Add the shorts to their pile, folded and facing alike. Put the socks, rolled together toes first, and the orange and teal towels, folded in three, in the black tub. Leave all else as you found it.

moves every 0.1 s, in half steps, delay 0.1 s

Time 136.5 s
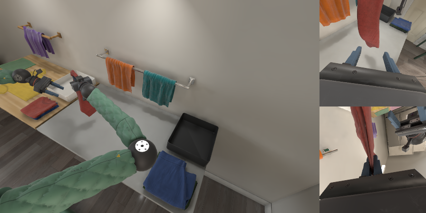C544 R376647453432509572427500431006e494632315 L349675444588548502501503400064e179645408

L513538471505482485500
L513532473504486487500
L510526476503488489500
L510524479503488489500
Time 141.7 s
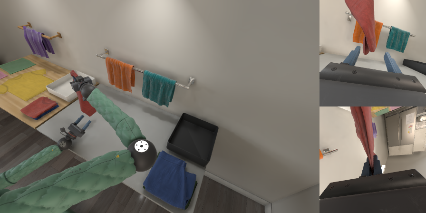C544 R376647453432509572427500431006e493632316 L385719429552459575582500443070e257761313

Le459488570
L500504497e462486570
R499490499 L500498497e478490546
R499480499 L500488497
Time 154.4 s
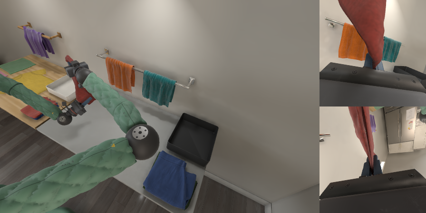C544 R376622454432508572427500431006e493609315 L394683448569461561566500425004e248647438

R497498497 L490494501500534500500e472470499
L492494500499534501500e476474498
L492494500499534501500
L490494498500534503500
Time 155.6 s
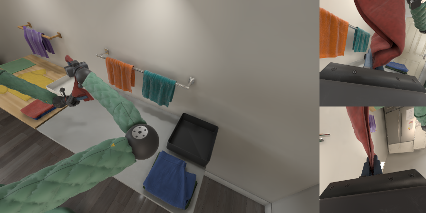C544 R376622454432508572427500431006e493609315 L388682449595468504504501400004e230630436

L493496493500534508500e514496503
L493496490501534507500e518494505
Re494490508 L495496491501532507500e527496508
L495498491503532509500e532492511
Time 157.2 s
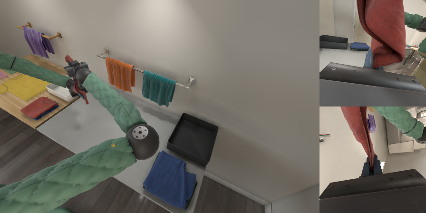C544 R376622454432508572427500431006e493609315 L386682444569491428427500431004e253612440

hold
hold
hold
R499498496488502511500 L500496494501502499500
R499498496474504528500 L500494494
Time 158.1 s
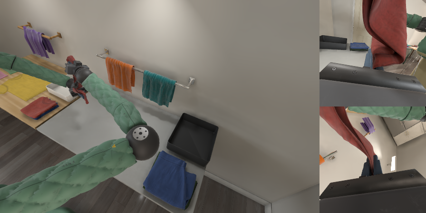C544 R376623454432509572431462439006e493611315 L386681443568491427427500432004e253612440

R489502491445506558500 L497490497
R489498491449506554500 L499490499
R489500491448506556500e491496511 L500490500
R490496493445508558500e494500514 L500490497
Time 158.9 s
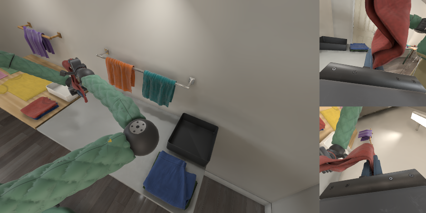C544 R376622454431508572500401511006e492602315 L385677444568491427427500432004e252609439

R500502497439508564500 L501490499
R500498497438508565500 L501488499
R499496496441508563500 L500490497
R497494494441508563500 L497488497
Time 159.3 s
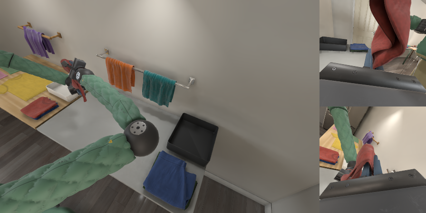C544 R376623454432509573543425550006e492604315 L385676444568491427427500432004e252608439

R499494496442508564500 L497488497
R500496497441508565500 L499488499
R500498497447506557500 L500490497
R500496497458504546500 L500492497
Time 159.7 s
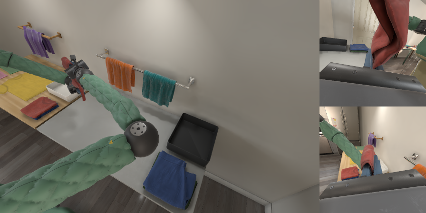C544 R376623454432509573569477568006e492605315 L385674444568491427427500432004e251608439

R500496497474504528500 L500494497
R500496497487502512500
hold
hold
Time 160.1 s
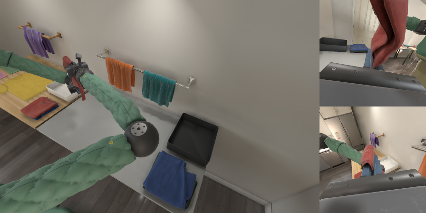C544 R376623454432509572573501569006e492605315 L385673444568491427427500432004e251607439

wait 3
R501496496
R504494496
hold
hold
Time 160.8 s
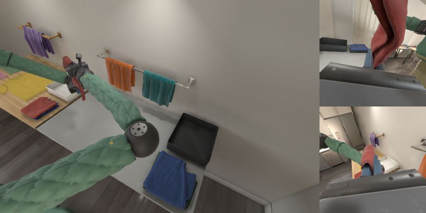C544 R376622454432509572573500569006e492605315 L385674444568491427427500432004e251607439

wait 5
R499496496
hold
R499496496493502510500 L500494497
R500496497481502521500 L501490499
R500496497464504537500 L503482497
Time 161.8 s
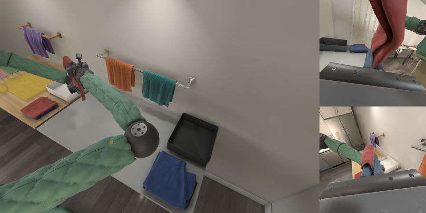C544 R376622453432509573573503568006e493605315 L385673444568491427427500432004e251607439

R500496497451506553500 L501478496
R499496496442508561500 L502474493
R500498497441508563500 L502474493499500501500
R500496497439508564500 L503472494
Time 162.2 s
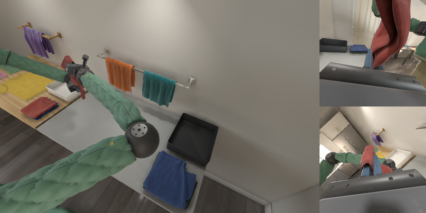C544 R376622453432509572567547558006e493606315 L386670444568491427427500432004e250605438

R500498497441508565500 L501474496
R500496497442508564500 L503474494
R500498497441508563500 L503474494
R500496497441508563500 L503474494
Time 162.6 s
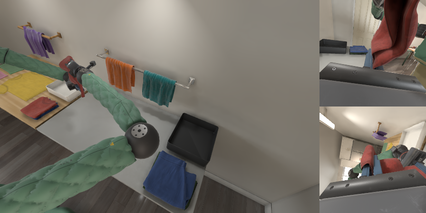C544 R376622453432508573536590524006e493607315 L386665443568491427427500432004e249602438

R499496496441508563500 L501476496
R499496496441508563500 L500478497
R500496497442506564500 L500480497
R500498497442506564500 L499480499
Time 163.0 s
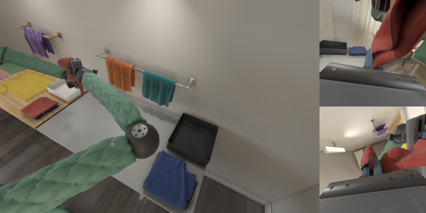C544 R376622453432509573493598481006e493606315 L387660443568491427427500432004e248600437

R500498497441508563500 L499480499
R500494497441508563500 L499480499
R497496497441508563500 L497480497
R499498496441508563500 L499480499
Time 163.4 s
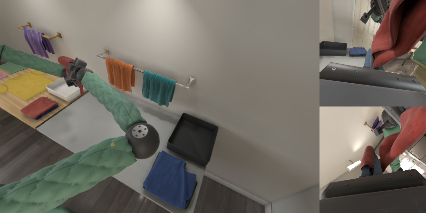C544 R377622453432509572451569446006e493607315 L386657443568491427427500432004e247598437

R497498497441508565500 L499480499
R499498496448506556500 L499484499
R497500497461504543500 L499486499
R497496497475502526500
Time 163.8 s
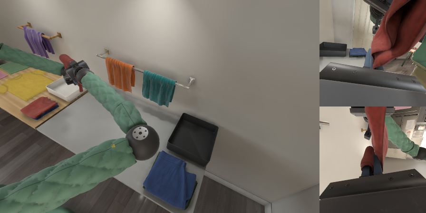C544 R377622453432509572429516431006e493609315 L386654443568491427427500432004e246596436

hold
R496494496497500503500
hold
hold
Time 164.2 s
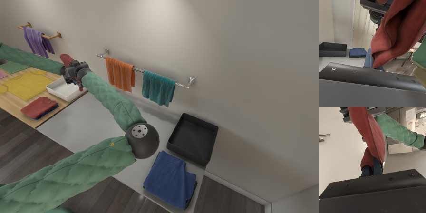C544 R377622454431509572428500431006e493607315 L386653443568491427427500432004e246596436

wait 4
L500496497
hold
hold
R496498496488502514500 L499494496503500500500
R494500494475504526500 L496490496
R493500493460504542500 L494484497
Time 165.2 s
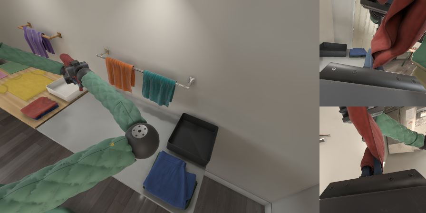C544 R377622454431509572427496431006e493608315 L386653443568491427427500432004e246596436

R490500493451506553500 L494482497
R492498494448506556500e484448512 L493480496
R493504493449506554500e480434514 L493484496
R493492493457506547500e486444508 L494484497
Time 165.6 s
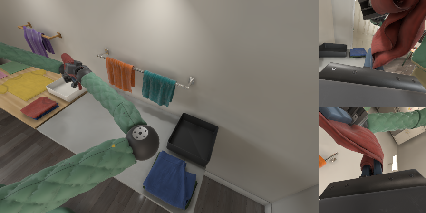C544 R376623453431509572434451443006e493608315 L385650443568492428427500431004e244594435

R490502493462506539500e490486513 L496488496
R487500493467506535500e498542518 L497488497
R492498494467506535500e503570514 L497488497
R496500493458506546500e498538513 L497486497e513502502
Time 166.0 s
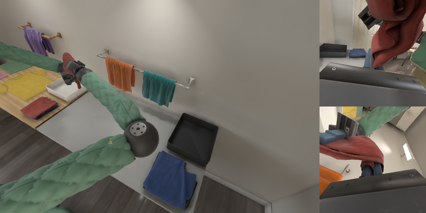C544 R376622453431509572452421463006e493607315 L384647443568492427427500431004e243593435

R492494491449506554500e494496511 L496482496e513498502
R487488490445508558500e494502511 L490476496e510496502
R490496493444508560500e498530513 L487480496e510504502
R499498499442510561500 L492480497e510502502
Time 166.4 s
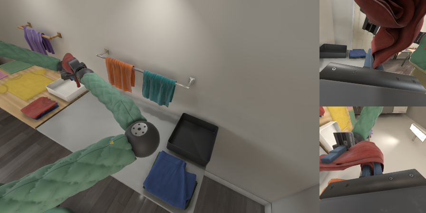C544 R376622453431509572483402496006e492604315 L383645443568492427427500431004e242590434

R497500497445508558500 L496482499
R499500496455506549500 L497486497
R499498496467504535500 L497488497
R499496496481502521500
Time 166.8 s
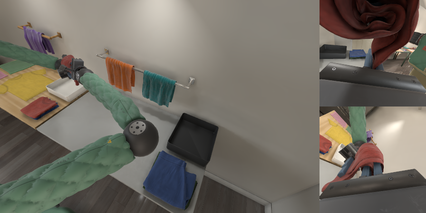C544 R376622454432508573523408533006e492603315 L381642443568492427427500431004e240589433

hold
hold
hold
hold
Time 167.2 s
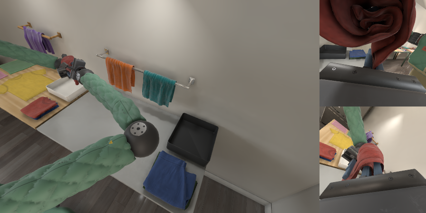C544 R377622454432508572532414540006e492604315 L381641443568492427427500431004e240589433

hold
R497494494
hold
hold
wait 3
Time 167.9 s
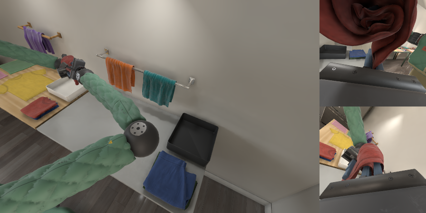C544 R377622454432508573532414540006e492604315 L381641443568492427427500431004e240589433

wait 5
L500498497500500500510
L500498497500500500520
hold
L500496497499500499500
hold
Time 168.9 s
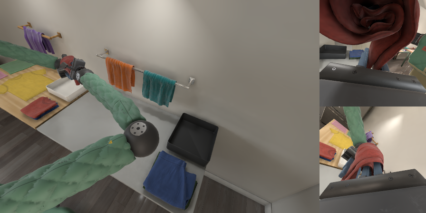C544 R377622453432508572532414540006e492604315 L381641443568492428427500431024e240589433

hold
hold
hold
hold
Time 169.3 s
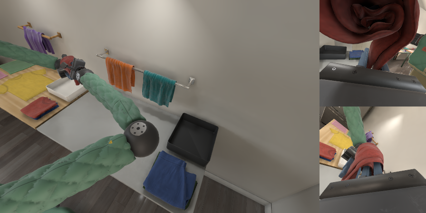C544 R377622454432508572532414540006e492604315 L381641443568491428427500431024e240589433

hold
hold
L496496501
L490498507
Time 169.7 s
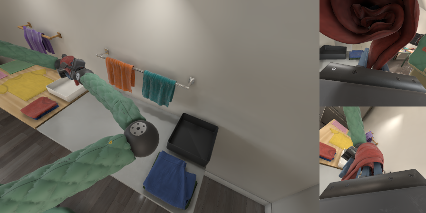C544 R377622453432508572532414540006e492604315 L381641443568491428427500431024e240589433

L481498515
L475500524
L470500529501500501500
L467500532
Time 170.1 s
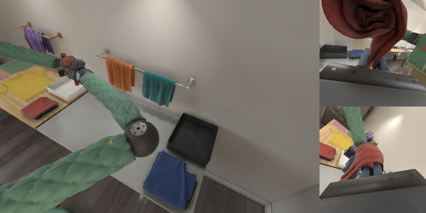C544 R377622453432508572532414540006e492604315 L377641447568491428427500431024e238590433

L465500533
L465502533500500500503
L467504532
L467504532500500500507
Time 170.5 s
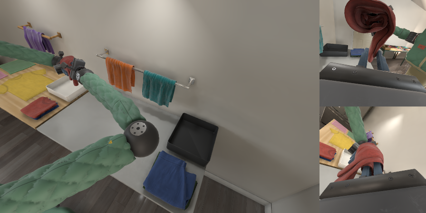C544 R376622453432508572532414540006e492604315 L370642455568491428427500431027e235591433

L465504533
L467506532500500500504
L467506532e517518509
L468508531500500500503
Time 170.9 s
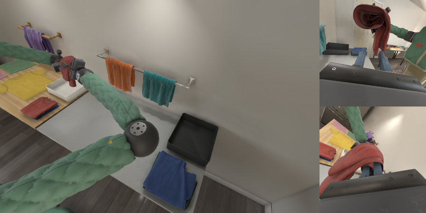C544 R376622454432508573532414540006e492604314 L363644462568491428427500431035e232593433

L471506531
L475508524
L483504517
L487502510
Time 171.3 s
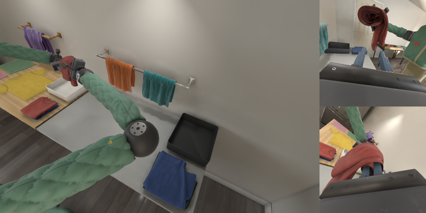C544 R376622454432508572532414540006e492604314 L357646469568491428427500431038e231595433

L493498504
L499496499500500500503
L501496496
hold
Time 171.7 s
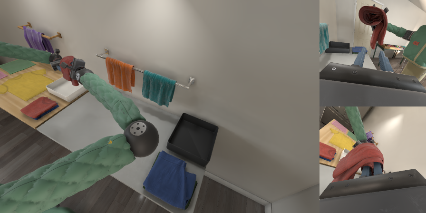C544 R376622453432508572532414540006e492604314 L355646470568491428427500431041e231596433

hold
hold
hold
hold
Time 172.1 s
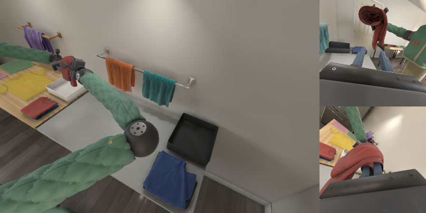C544 R376622454432508572532414540006e492604314 L355647470568491428427500431041e231596433

L501494496
hold
hold
hold
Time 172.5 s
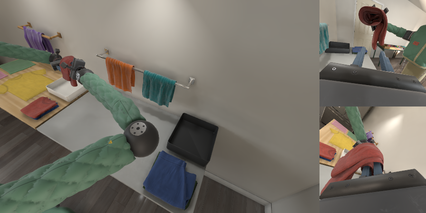C544 R376622454432508572532414540006e492604314 L355646470568491428427500431041e231596433

R499496496488502511500
R499496496478502524500
R497496494464504537500
R499498496455506549500
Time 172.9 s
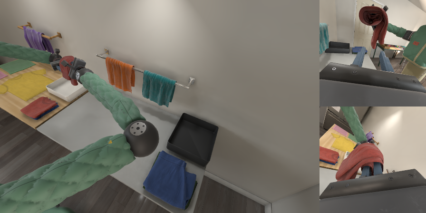C544 R376622453431509572541422548006e492604314 L355646470568491428427500431041e231596433

R499494496449506554500
R499498496448506556500
R501496496449508554500
R501496496449508554500
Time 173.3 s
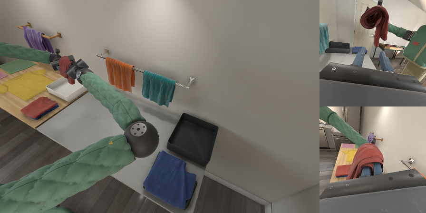C544 R376622453431509572565464566006e492605315 L355646470568491428427500431041e231596433

R500496497448506556500
R500496497448506556500
R501496496449506554500
R500496494449508554500
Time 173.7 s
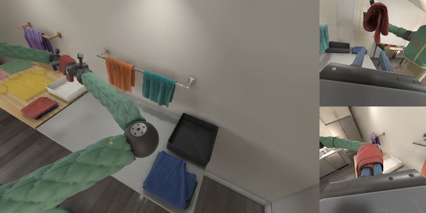C544 R376622454432509572573517567006e492605315 L355646470568491428427500431041e231596433

R500496494449508554500
R500496497449506554500
R501496499461504543500
R500498497470504532500
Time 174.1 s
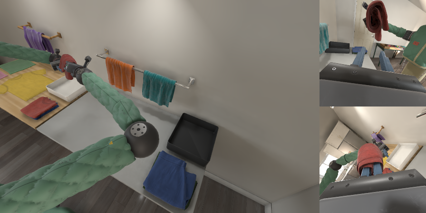C544 R376622454432509572560564549006e493605315 L355646470568491428427500431041e231596433

R501498496484502518500
hold
hold
hold
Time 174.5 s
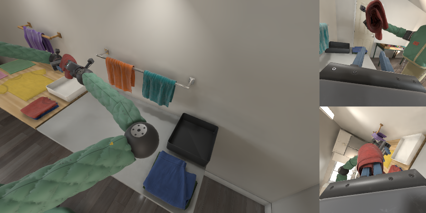C544 R376622454431508572553574541006e493606315 L355646470568491428427500431041e231596433

hold
hold
hold
R501496496
hold
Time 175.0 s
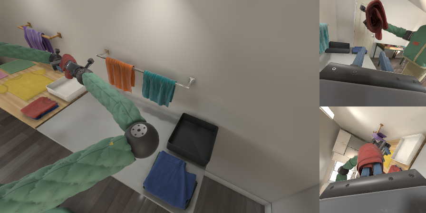C544 R376622454431508572553574542006e493606315 L355646470568491428427500431041e231596433

hold
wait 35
L501496499497496503500
L503496500494490503500
L501494501490484504500
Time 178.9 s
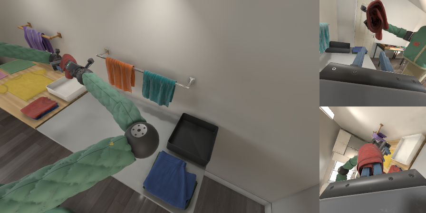C544 R376622454431508572553574542006e493606315 L356646470570491429429498430041e230596433

L501492504489480505504
L500492506486474505500e475518497
L501492507483470505506e462532495
L500492508481468507500e461532494
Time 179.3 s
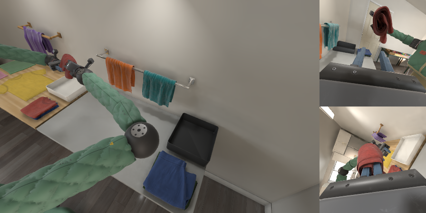C544 R376622453431508572553574542006e493606315 L356645472581487442441489420047e224596431

L503490509480468508503
L503490506479470509500
L503492506477472508500e473518492
L503492506477474508500e473522492
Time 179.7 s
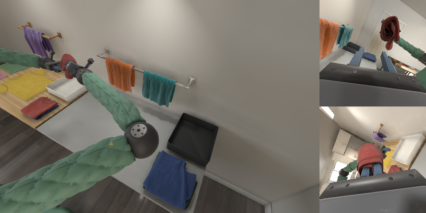C544 R376622453431508572553574542006e493606314 L356644474592485463460474412050e212598427

L501492507476474509505e473524492
L501490504476474509500e476520492
L500490506474474508503
L501490504474476511500e483518494
